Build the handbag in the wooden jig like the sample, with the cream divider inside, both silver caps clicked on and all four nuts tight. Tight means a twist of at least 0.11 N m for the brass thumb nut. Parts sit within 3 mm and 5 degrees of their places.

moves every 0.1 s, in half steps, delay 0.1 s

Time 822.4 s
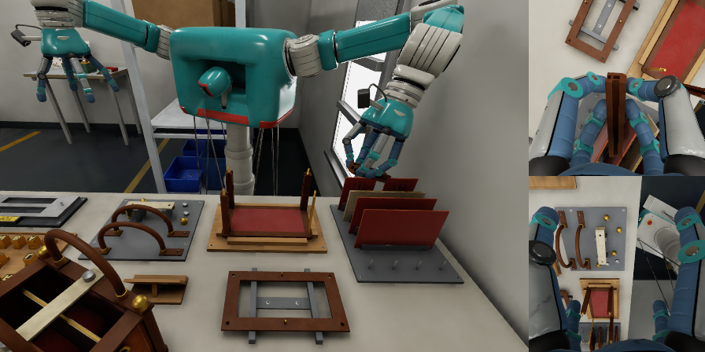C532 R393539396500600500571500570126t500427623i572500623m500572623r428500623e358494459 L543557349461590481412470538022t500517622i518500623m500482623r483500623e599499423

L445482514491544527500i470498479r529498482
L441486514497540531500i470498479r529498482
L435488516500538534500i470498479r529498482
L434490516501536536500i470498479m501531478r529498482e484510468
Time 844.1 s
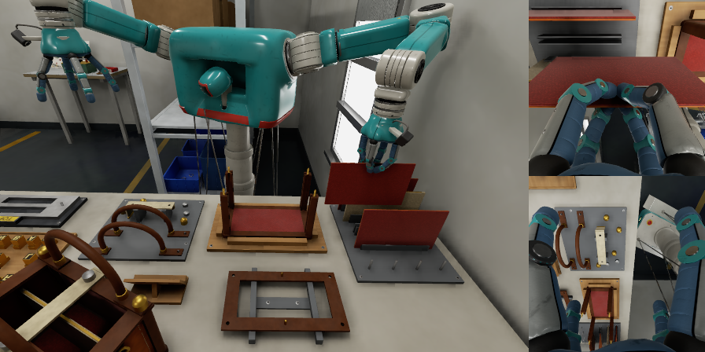C532 R393539396500600500571500570126t500427623i572500623m500572623r428500623e358494459 L562570375500600497429498430002t500508622i509500622m500492623r493500623e605501434

L412450522
L412450522503500501500
L411452520
L411454520
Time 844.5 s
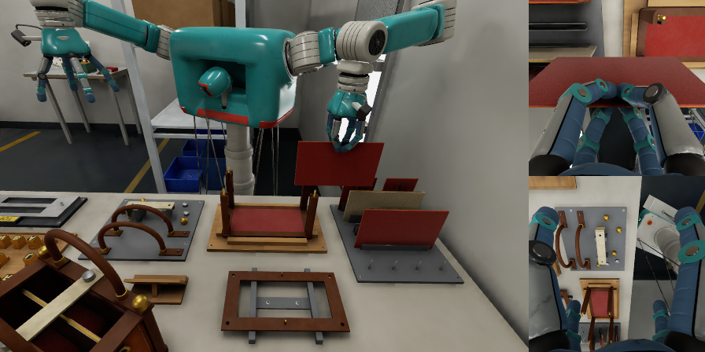C532 R393539397500600500571500570126t500427623i572500623m500572623r428500623e358494459 L542559380500600498429499430002t500508622i509500622m500492623r493500623e601498426

L414456521501500502500
L426462519
L442474515
L447484513503500501500e463478465
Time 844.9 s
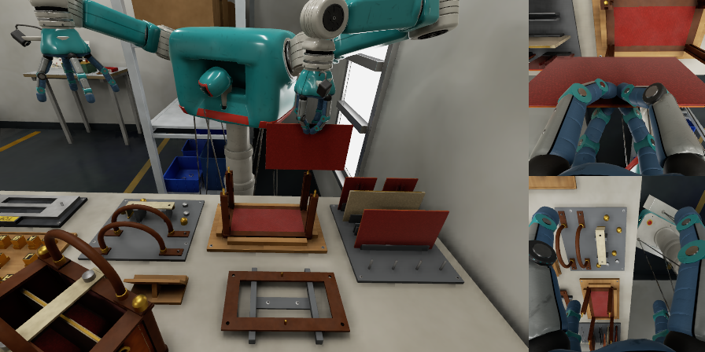C532 R393539396500600500571500570126t500427623i572500623m500572623r428500623e358494459 L522551385500600498429499430002t500508622i509500622m500492623r493500623e590493412

L443492513e456476463
L437498515
L435504516
L445508514
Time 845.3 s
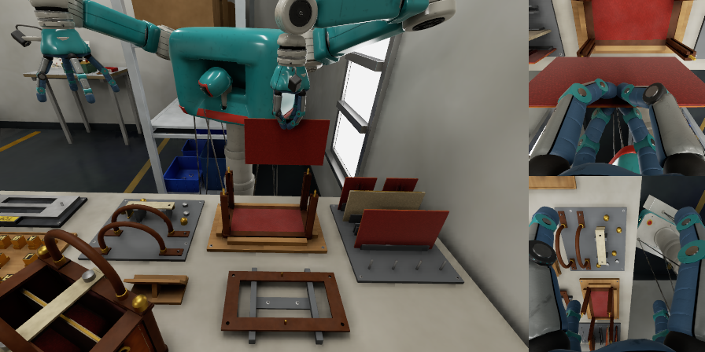C532 R393539396500600500571500570126t500427623i572500623m500572623r428500623e358495459 L511550387500600499429499430002t500508622i509500622m500492623r493500623e583489406

L461508510
L479504508
L493500505
hold
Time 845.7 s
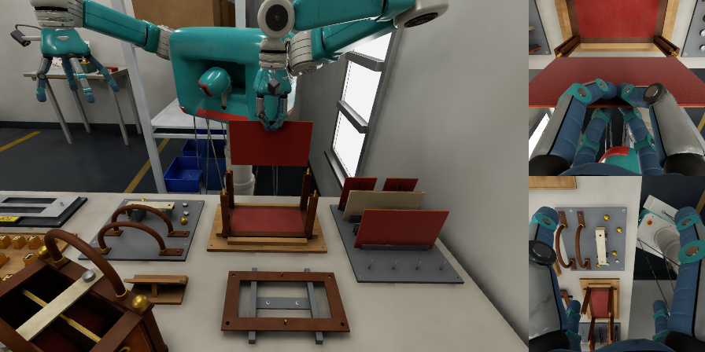C532 R393539396500600500571500570126t500427623i572500623m500572623r428500623e358494459 L503552389499600500429499430002t500508622i509500622m500492623r493500623e575488399

hold
hold
L500506500500498500500
L502516499
L503520501
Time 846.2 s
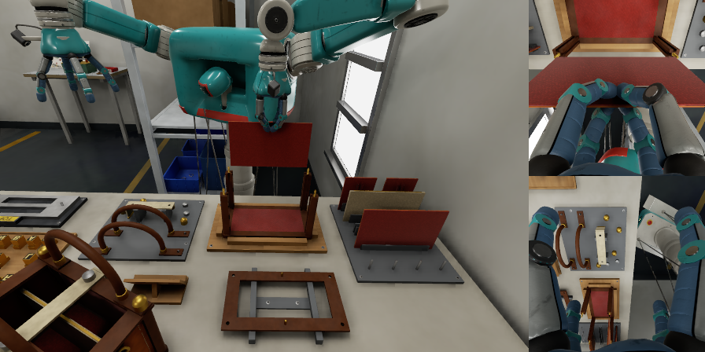C532 R393539396500600500571500570126t500427623i572500623m500572623r428500623e358494459 L503554389499600500429499429002t500508622i509500622m500492623r493500623e575488399

L501518502
L501516502
L501516504
L501516504
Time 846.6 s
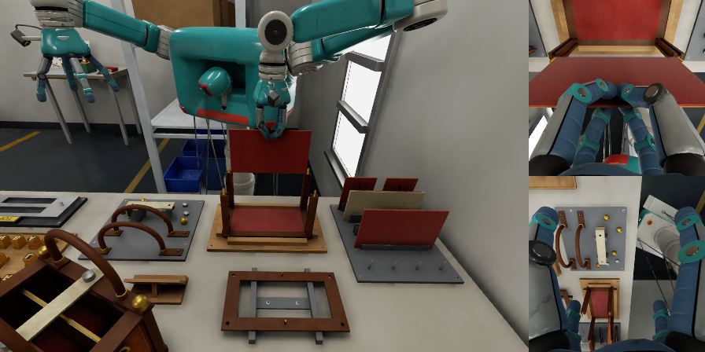C532 R393539396500600500571500570126t500427623i572500623m500572623r428500623e358494459 L503558389499600500429499429002t500508622i509500622m500492623r493500623e574490398

L501516502
L501514502
L501510502
L501504502
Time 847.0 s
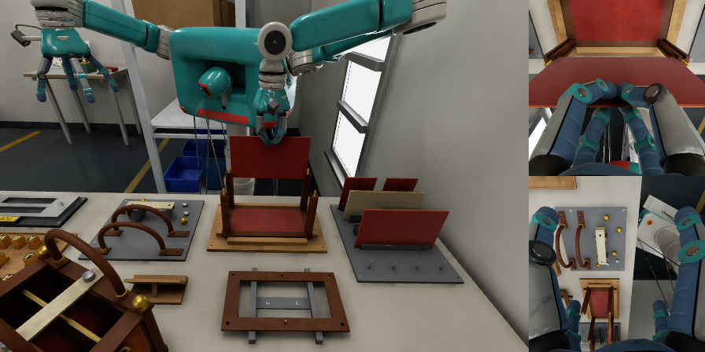C532 R393539396500600500571500570126t500427623i572500623m500572623r428500623e358494459 L503562389499600500429499429002t500508622i509500622m500492623r493500623e574491397

L501500502
hold
Li475501482m499526481r527501479
L501498502
L501508502
L501522502
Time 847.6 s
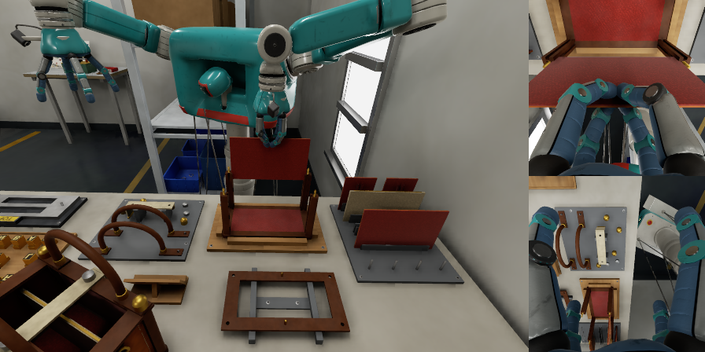C532 R393539396500600500571500570126t500427623i572500623m500572623r428500623e358494459 L503563389499600500429499429002t500508622i509500622m500492623r493500623e574492397

L501542502e491512488
L501558502e487516483
L501562502
L501562502501500502500i475501482m499526481r528501479
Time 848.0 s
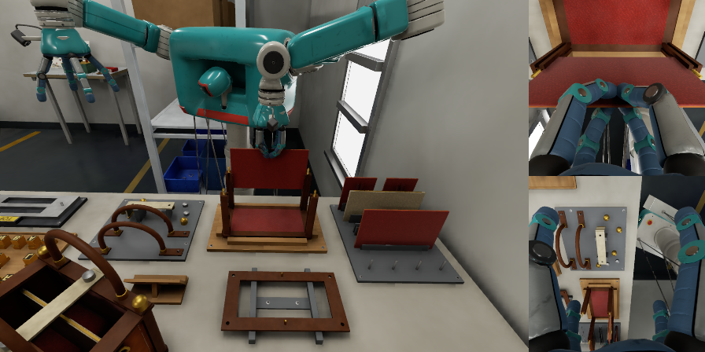C532 R393538396500600500571500570126t500427623i572500623m500572623r428500623e358494459 L503573389499600500429499429002t500508622i509500622m500492623r492500623e572494394

L501554502i475501482m499526481r528501479
L501544502500500500500i475501482m499526481r528501479
L501530502i475501482m499526481r527501479
L501518502t500486491i481501487m499520486r522501485
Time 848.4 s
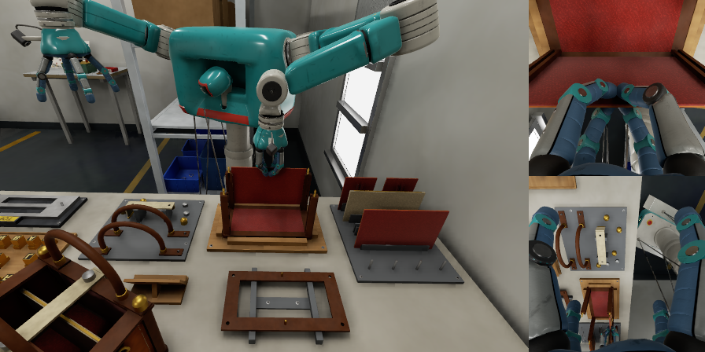C532 R393539396500600500571500570126t500427623i572500623m500572623r428500623e357494459 L503585389499600500429500429002t500508622i509500622m500492623r493500623e569500390

Lt500495497i493500496m500507496r508500496
L501500502t500501500i501500500m500499500r499500500
Lt500502500i502500500m500498500r498500500
Lt500503500i503500500m500497500r497500500
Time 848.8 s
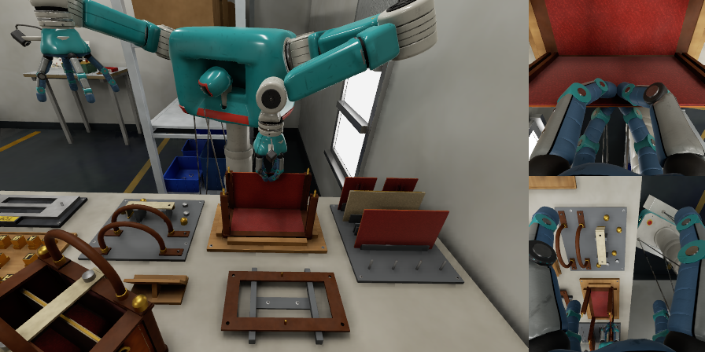C532 R393539396500600500571500570126t500427623i572500623m500572623r428500623e357494459 L503588389499600500430499429006t500510623i510500623m500491623r491500624e568502390

Lt500504499i504500499m500496499r496500499
Lt500513500i513500500m500486500r486500499
Lt500516500i516500500m500483500r483500499
L501496502t500510501i511500501m500488501r488500500
Li504500501m500495501r495500501
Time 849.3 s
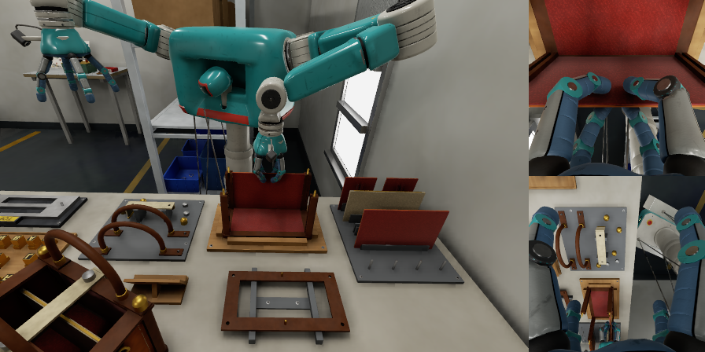C532 R393539396500600500571500570126t500427623i572500623m500572623r428500623e357494459 L503588389499600500429499429027t500521623i520500622m500481623r481500623e568502390

Lt500499500
Lm500501500
Lt500499500r501500500
hold
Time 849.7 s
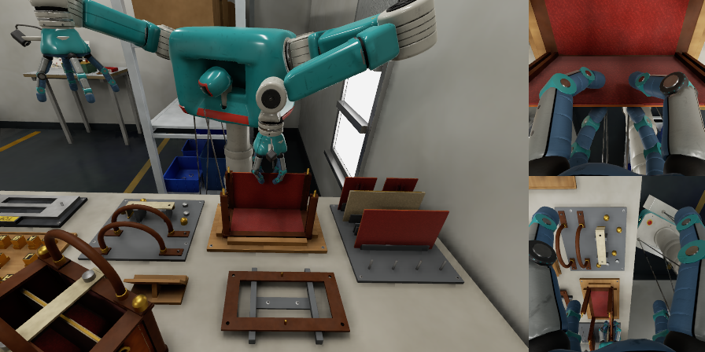C532 R393539396500600500571500570126t500427623i572500623m500572623r428500623e357494459 L503588389499600500429500429035t500524623i524500623m500476624r476500623e568502390

hold
L501484502
L503470501
L510456498
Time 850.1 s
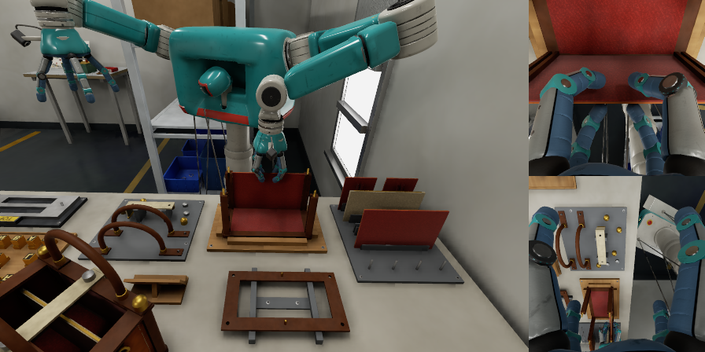C532 R393539396500600500571500570126t500427623i572500623m500572623r428500623e357494459 L503586389499600500430499429035t500524623i524500623m500476623r476500623e569501390

L523450493
L549462484
L576480474498500501500e563490553
L592492468
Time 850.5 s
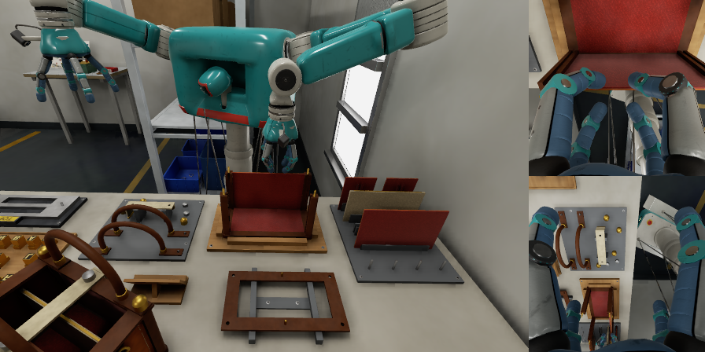C532 R393539396500600500571500570126t500427623i572500623m500572623r428500623e357494459 L511578386499600500429499429035t500524623i524500623m500476623r476500623e576498396

L600496465497500499500
L602502464497500499500
L602506464497500499500
L602508464497500499500
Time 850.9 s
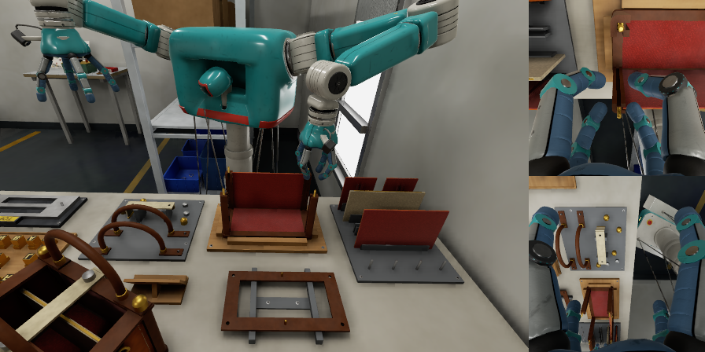C532 R393539396500600500571500570126t500427623i572500623m500572623r428500623e358494459 L533578378499600498430498429035t500524623i524500623m500476623r476500623e591498410

L602510464497500499500
L602510464496500500500
L602508464
L602508464497502499500
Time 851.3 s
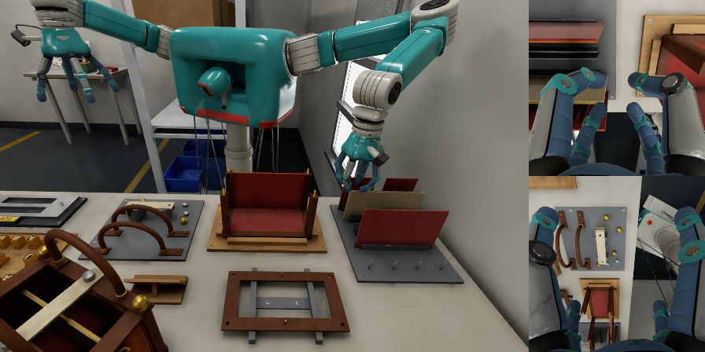C532 R393539396500600500571500570126t500427623i572500623m500572623r428500623e358494459 L556581369499600496430496429035t500524623i524500623m500476623r476500623e599500422

L602510464497502499500
L592510468
L581514472497500499500
L554526480
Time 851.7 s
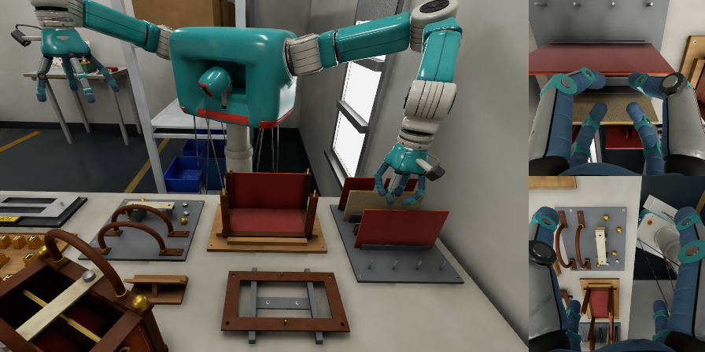C532 R393539396500600500571500570126t500427623i572500623m500572623r428500623e358494459 L577583361499600495429496429035t500524623i524500623m500476623r476500623e601500426

L528536489
L512536498
L503528501
L501514502
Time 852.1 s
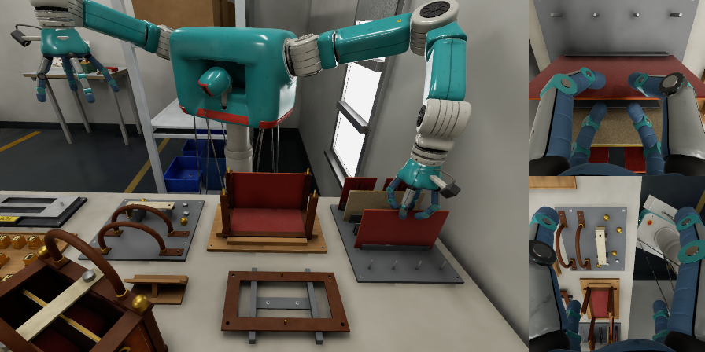C532 R393539396500600500571500570126t500427623i572500623m500572623r428500623e358494459 L583591359500600494429496430034t500524623i524500623m500476623r476500623e600501423

hold
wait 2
L501500502
L501502502t500496500i496500500m500505500r505500500
Lt500495500i495500500r506500500
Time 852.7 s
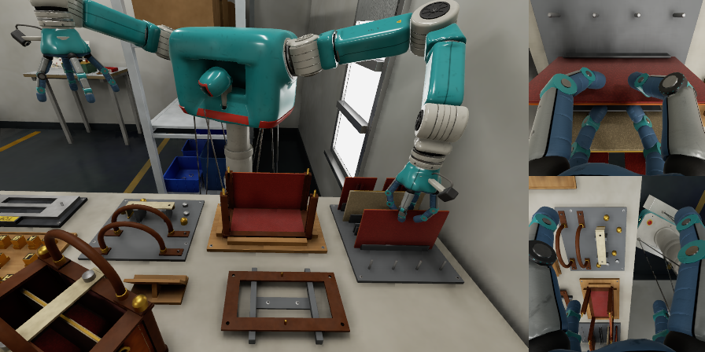C532 R393539396500600500571500570126t500427623i572500623m500572623r428500623e358494459 L583593359500600494429495430034t500524623i524500623m500476623r476500623e600502422

Lt500495500i495500500m500505500
Lt500495500i495500500m500506500r506500500
Lt500495500i495500500m500506500r506500500
L500498500t500495500i495500500m500506500r506500500
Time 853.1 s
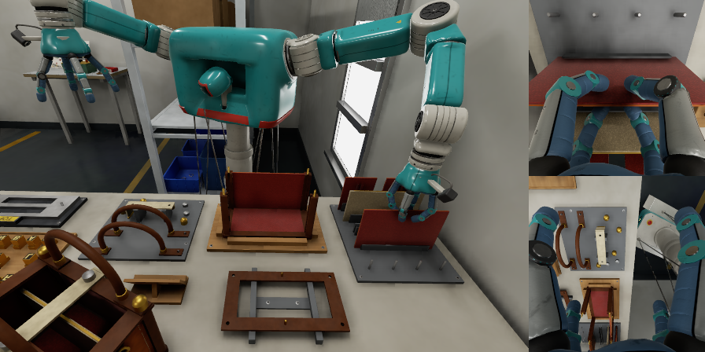C532 R393539396500600500571500570126t500427623i572500623m500572623r428500623e358494459 L583593359500600494429495430024t500519623i519500623m500481623r482500624e600502422

Lt500495500i495500500m500506500r506500500
Lt500495500i495500500m500506500r506500500
Lt500495500i494500500m500506500r506500500
Lt500495500i494500500m500506499r507500499
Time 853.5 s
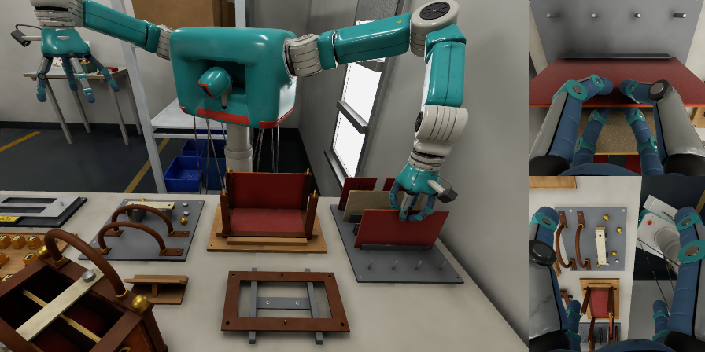C532 R393539396500600500571500570126t500427623i572500623m500572623r428500623e358494459 L583593359500600494429495430012t500513623i514500623m500488624r488500624e600502422

Lt500500499i494500500m500502499r502500499
L501498502t500495497i493500496m500509495r509500495
Lt500487492i482500488m500519488r520500487
Lt500480488i474500480m500528480r529500479
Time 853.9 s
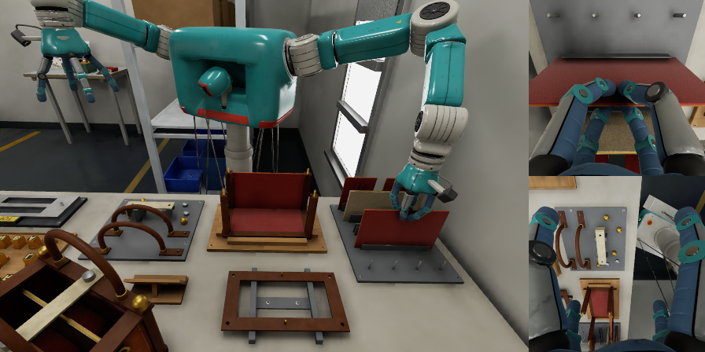C532 R393539396500600500571500570126t500427623i572500623m500572623r428500623e358494459 L583593359500600494429495430008t500511623i511500625m500490624r490500624e600502422

L501494502t500480487i473500479m500528479r529500478
L499484503t500482488
L499472503i475500481r527500479
L501456502
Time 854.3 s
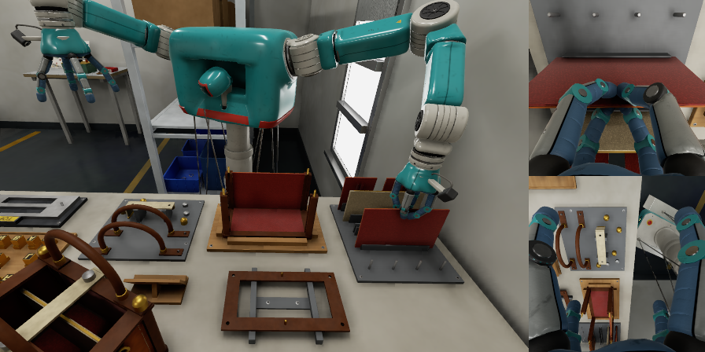C532 R393539396500600500571500570126t500427623i572500623m500572623r428500623e358494459 L583592359500600494429495429003t500509622i509500623m500492623r492500623e600502423

L499446503
L495456504500506500500
L486468503500516500500
L469470503500536500500
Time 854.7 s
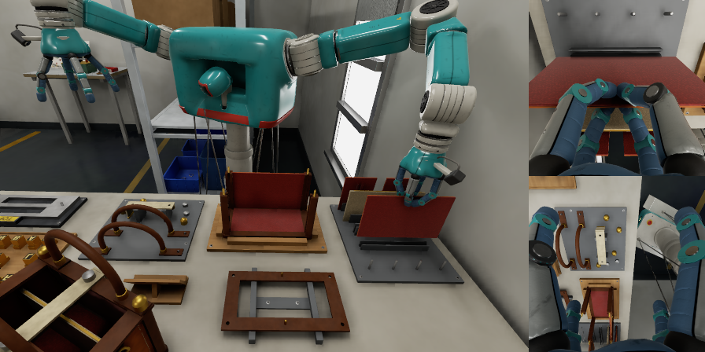C532 R393538397500600500571500570126t500427623i572500623m500572623r428500623e358494459 L582583359500600494428495431003t500509622i509500623m500492623r492500623e602500427

L454464502500552500500
L444460504502562499500
L442458505502568499500
L442456505502568499500
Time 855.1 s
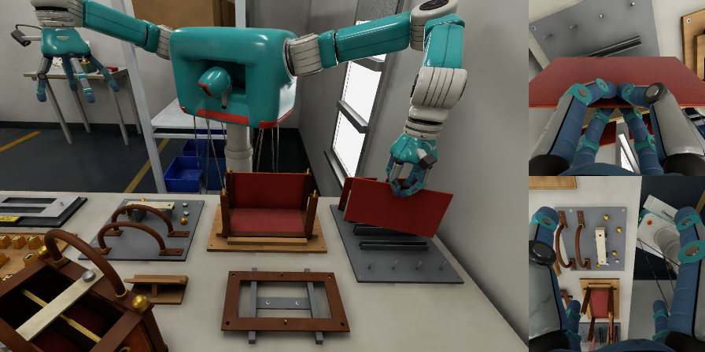C532 R393539397500600500571500570126t500427623i572500623m500572623r428500623e358494459 L573576360498600495408496461003t500509622i509500623m500492623r492500623e601500426

L440456505502568499500
L440458505500568500500
L439458503501568502500
L439458503502570499500
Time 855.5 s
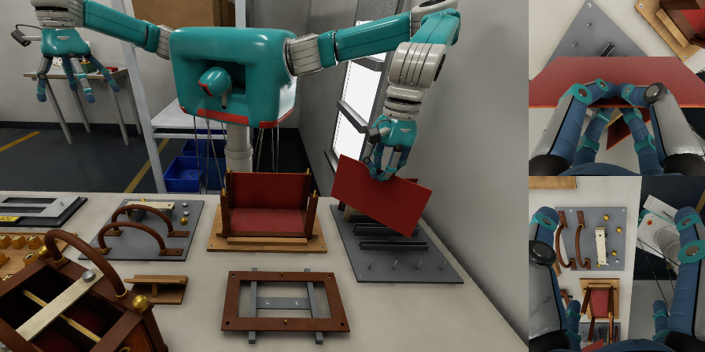C532 R393539396500600500571500570126t500427623i572500623m500572623r428500623e358494459 L560567361497600496401497512003t500509622i509500623m500492623r492500623e600499423

L439458503502570499500e481490473
L442458505500568500500e479486474
L442454505500568500500e477484472
L442458505499566498500
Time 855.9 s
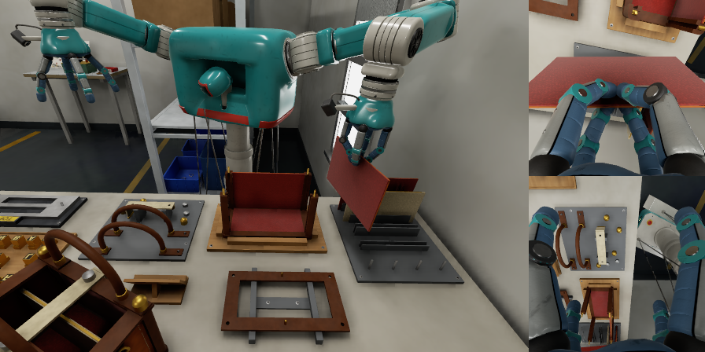C532 R393539396500600500571500570126t500427623i572500623m500572623r428500623e358494459 L546558362496600499421498561003t500509622i509500623m500492623r492500623e596497417

L443462502499564498500
L452474503500556500500
L458484503500546500500
L457492505500552500500
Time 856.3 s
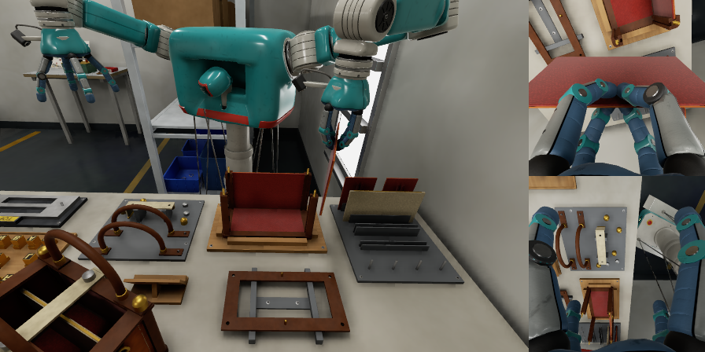C532 R393539396500600500571500570126t500427623i572500623m500572623r428500623e358494459 L534551362497600500458499591003t500508622i509500623m500492623r492500623e590494411

L448496504500560500500
L440498505500566500500
L437498504497568499500e460490466
L440500505497568499500i474500480m499526480e458490469
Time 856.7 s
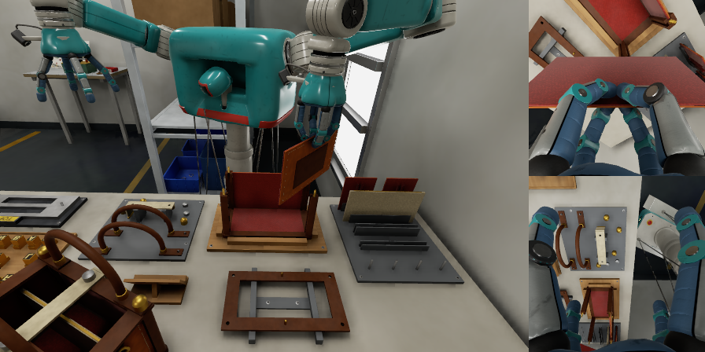C532 R393539396500600500571500570126t500427623i572500623m500572623r428500623e358494459 L523550363498600501501499600003t500508622i509500623m500492623r492500623e583493404

L442500505498568501500e458496469
L444502504498566501500e461500470
L448506504500560500500e462500472
L459506505500546500500
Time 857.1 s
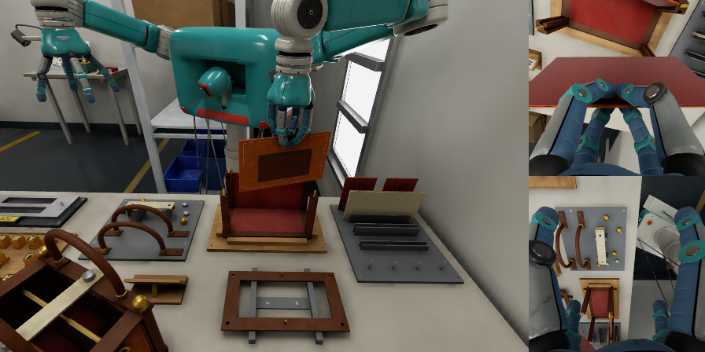C532 R393538396500600500571500570126t500427623i572500623m500572623r428500623e358494459 L509551364499600500551501586003t500508622i509500623m500492623r492500623e574492397

L475504503498530501500
L491500504498514501500
L499498503
hold
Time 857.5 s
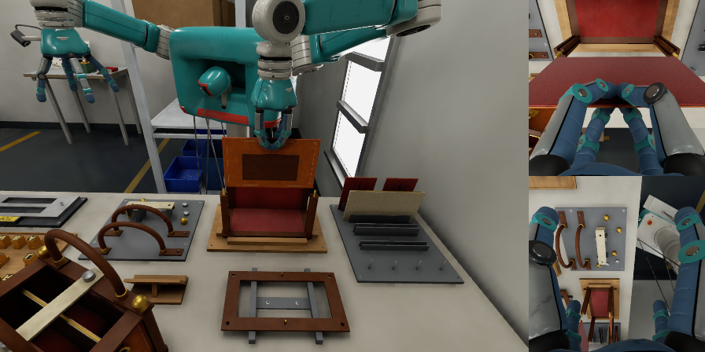C532 R393539396500600500571500570126t500427623i572500623m500572623r428500623e357494459 L503552364499600499571501571003t500508622i509500623m500492623r492500623e570492394

hold
L503506501
L503514503
L503518503
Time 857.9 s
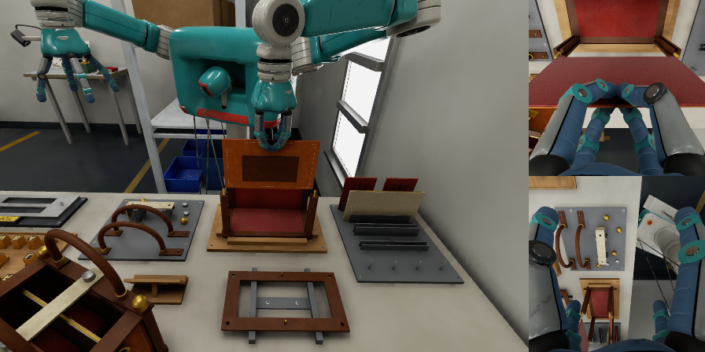C532 R393539396500600500571500570126t500427623i572500623m500572623r428500623e357494459 L503554364499600499571501571003t500508622i509500623m500492623r492500623e570493394

L501518504
L501518504
L501516502
L501514502
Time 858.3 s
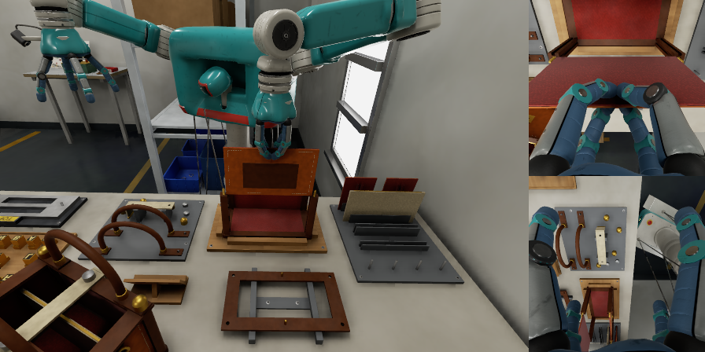C532 R393539396500600500571500570126t500427623i572500623m500572623r428500623e357494459 L503559364499600499571501571003t500508622i509500623m500492623r492500623e570494393

L501516502
L501514502
L501510502
L501504502
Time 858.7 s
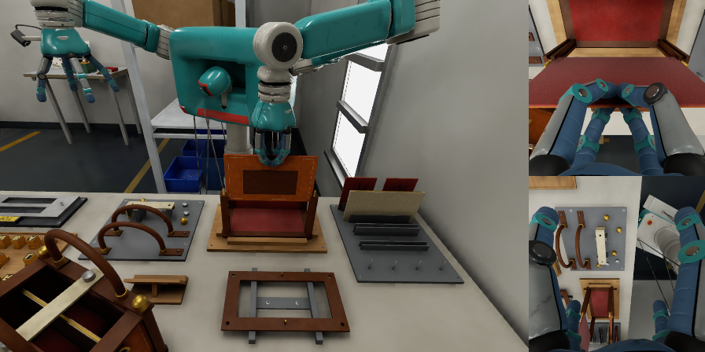C532 R393539396500600500571500570126t500427623i572500623m500572623r428500623e357494459 L503563364499600499571501571003t500508622i509500623m500492623r492500623e570496392

Lm499526481
hold
hold
L501510502
L501524502
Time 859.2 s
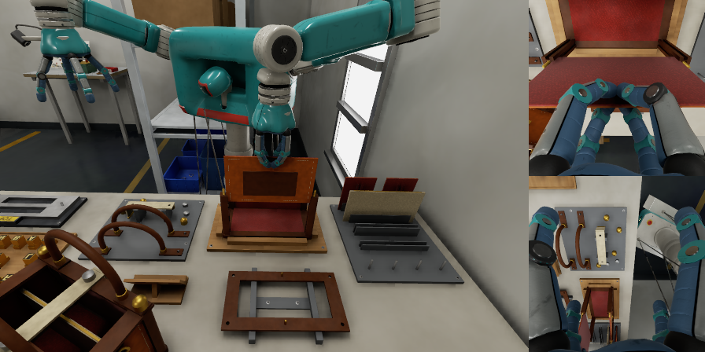C532 R393539396500600500571500570126t500427623i572500623m500572623r428500623e357494459 L503563364499600499571501571003t500508622i509500623m500492623r492500623e570496392

L501542502
L501556502e492516490
L501564504
L501560504498502501500
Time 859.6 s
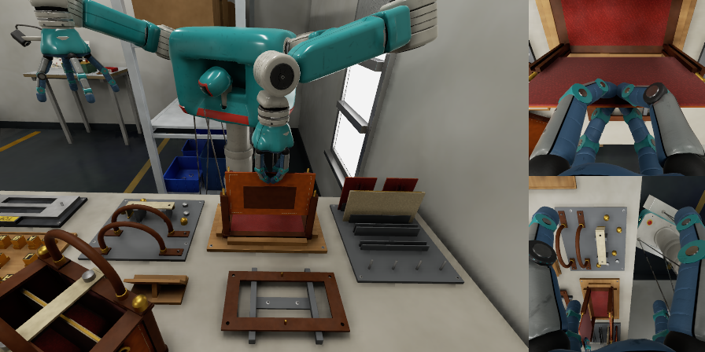C532 R393539396500600500571500570126t500427623i572500623m500572623r428500623e357494459 L503574364499600499571501571003t500508622i509500623m500492623r492500623e569499390

L501554504
L501542502
L501530502
L501518502t500486492i479500486m499520487r521500486
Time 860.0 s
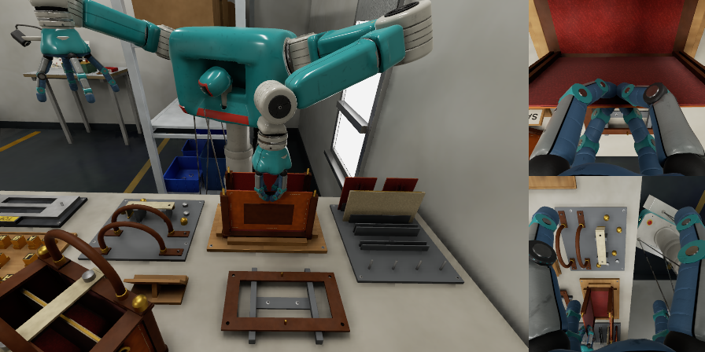C532 R393539396500600500571500570126t500427623i572500623m500572623r428500623e357494459 L503586364499600499571501570003t500509622i509500623m500492623r492500623e567505388

L501508502t500495497i492500496m500507496r508500496
Lt500501500i501500500m500499500r499500500
Lt500502500i502500500m500498500r498500500
Lt500503500i503500500m500497500r497500500
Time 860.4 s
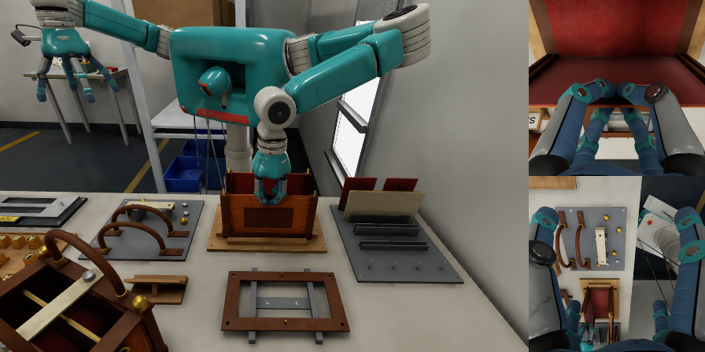C532 R393539397500600500571500570126t500427623i572500623m500572623r428500623e357494459 L503588364499600499571502570006t500510623i510500623m500490623r490500624e567506388

Lt500504499i504500499m500496499r496500499
Lt500513500i513500500m500486500r486500500
Lt500516500i515500500m500484500r483500499
Lt500510501i511500501m500488501r488500500
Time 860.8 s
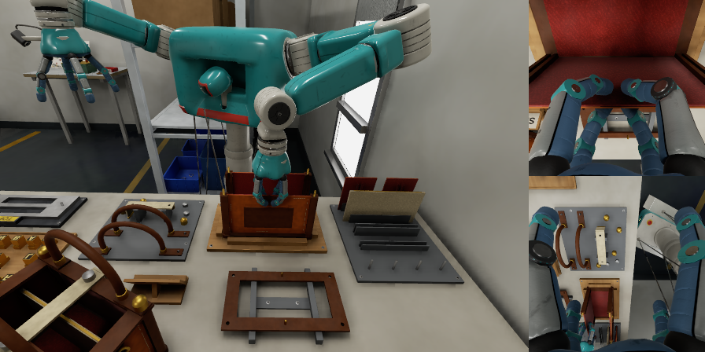C532 R393539396500600500571500570126t500427623i572500623m500572623r428500623e357494459 L503588364499600499571501570021t500518623i517500623m500484623r484500623e567506388

Lt500503500i504500500m500495500r495500500
hold
Lm500501500
Lt500499500r501500500
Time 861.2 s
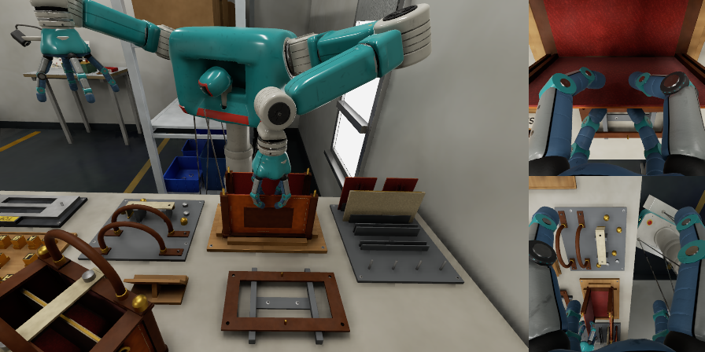C532 R393539396500600500571500570126t500427623i572500623m500572623r428500623e357494459 L503588364499600499571501570035t500525623i524500623m500476623r475500623e567506388

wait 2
L501484502
L503470501499498498500
L508456504499490498500
L516452509500480500500
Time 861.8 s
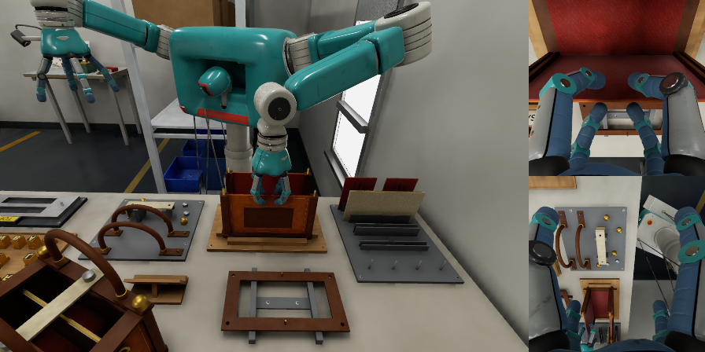C532 R393539396500600500571500570126t500427623i572500623m500572623r428500623e357494459 L503585364500600498571501571034t500524623i524500623m500476623r476500623e567505388

L529462515500462500500
L542478521500444500500e533484526
L547488523500436500500e536488529
L550494526500432500500e540492532
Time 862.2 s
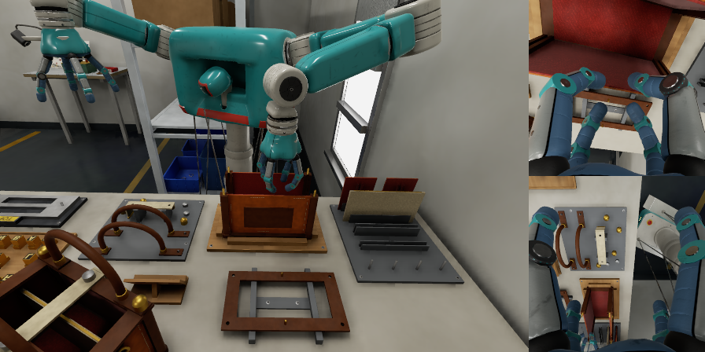C532 R393539396500600500571500570126t500427623i572500623m500572623r428500623e357494459 L509578367500600498548501588034t500524623i524500623m500476623r476500623e573501393

L550496526500430500500
L550496526500430500500
L550496526500428500500
L550496524500430500500
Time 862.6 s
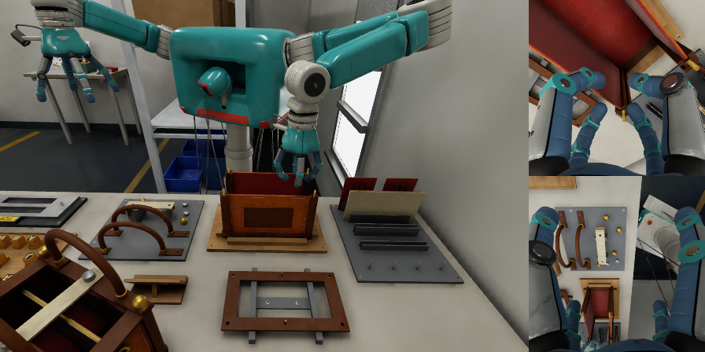C532 R393539396500600500571500570126t500427623i572500623m500572623r428500623e358494459 L521577372501600499497501600034t500524623i524500623m500476623r476500623e583499401

L550496524500430500500
L550496526499430498500
L550498526499430498500
L550498524500430500500
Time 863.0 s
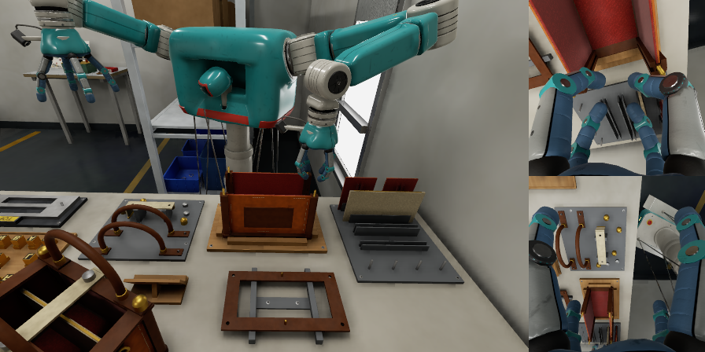C532 R393539396500600500571500570126t500427623i572500623m500572623r428500623e358494459 L532577377501600499446501584034t500524623i524500623m500476623r476500623e592499410

L550500524500430500500
L550506526502430499500
L551508523502430499500
L550508524500430500500
